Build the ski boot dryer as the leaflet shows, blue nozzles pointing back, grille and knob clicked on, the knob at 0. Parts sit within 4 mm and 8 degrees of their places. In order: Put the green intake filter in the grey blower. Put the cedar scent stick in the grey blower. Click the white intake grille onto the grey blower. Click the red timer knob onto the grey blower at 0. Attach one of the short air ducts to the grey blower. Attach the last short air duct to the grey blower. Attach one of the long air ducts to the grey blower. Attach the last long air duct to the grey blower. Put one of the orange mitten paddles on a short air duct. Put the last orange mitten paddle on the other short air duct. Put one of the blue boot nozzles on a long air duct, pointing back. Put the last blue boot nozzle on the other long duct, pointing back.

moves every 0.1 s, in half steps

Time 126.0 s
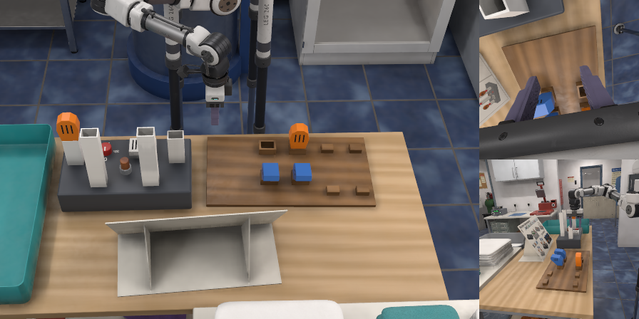C549 R494833579500600500495500600054e419776630

R612526524e555494427
R611528522e562494427
R613528521e571496426
R613526521e578498426
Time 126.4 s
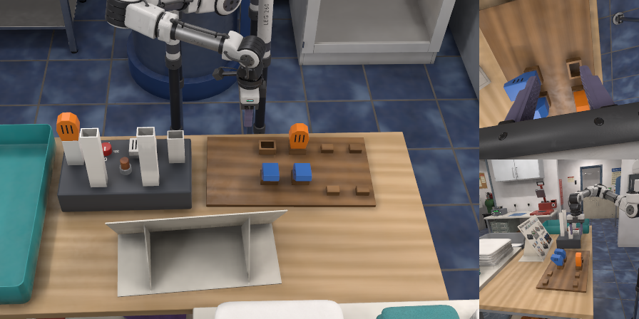C549 R517839584500600500495500600054e432775615

R614526523e585498429
R611528522e590502433
R608528521500502500500e593506438
R603526520e591508446
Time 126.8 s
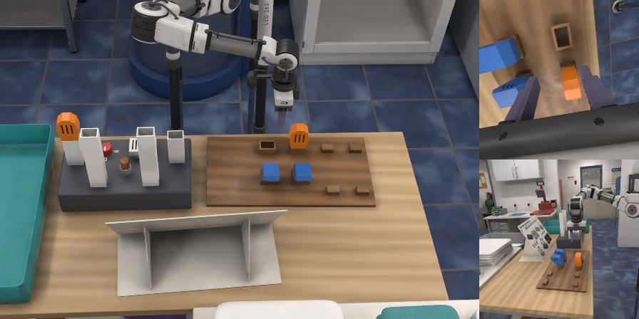C549 R539844588500600500496500600054e450775601

R579526517e573512461
R553522510e551510476
R529520507e527508487
R517516503
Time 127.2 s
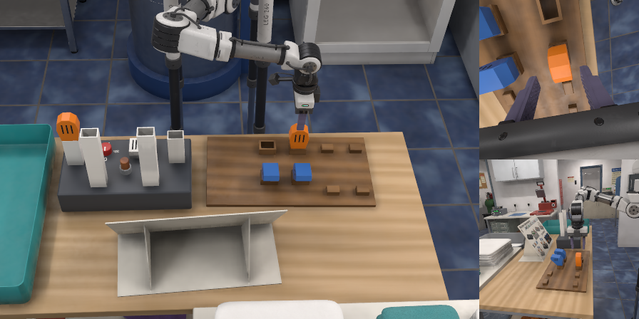C549 R552849591499600500496500600054e463777595

R508512502
hold
hold
hold
R499510498
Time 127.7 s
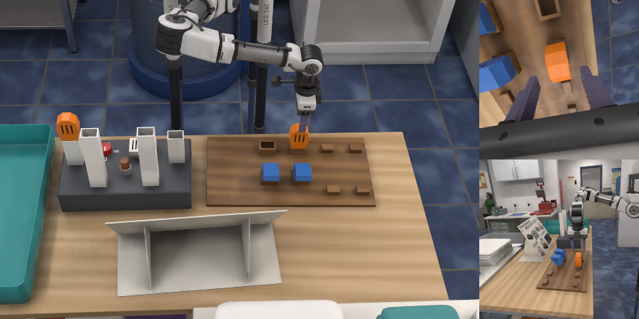C549 R553851591500600500496500600054e463777595

R499526498499502498500
R499542498
R498550501
R501548502e507520493
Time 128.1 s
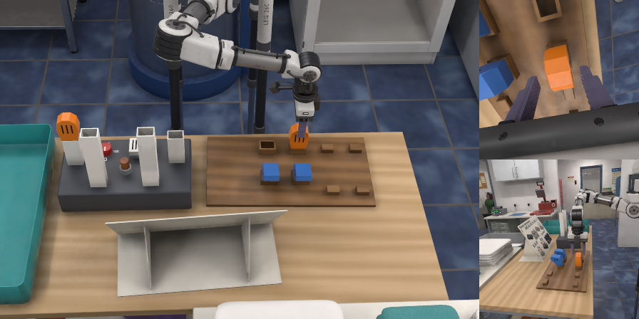C549 R552858591500600500497500600054e463782593

R500544500e506516494
R500532500e504512495
R500522500
hold
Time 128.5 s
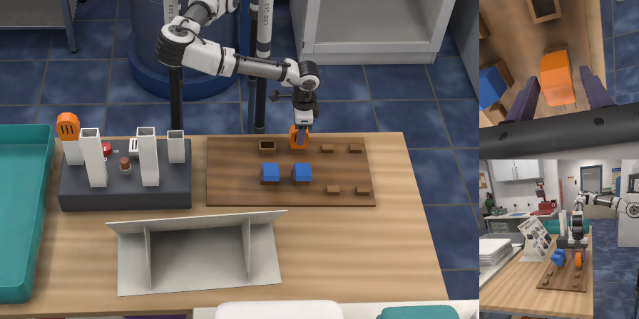C549 R552865591500600500497500600054e464784592

R500504500
hold
R500500500500500500460
R500500500500500500460
R500500500500500500460
hold
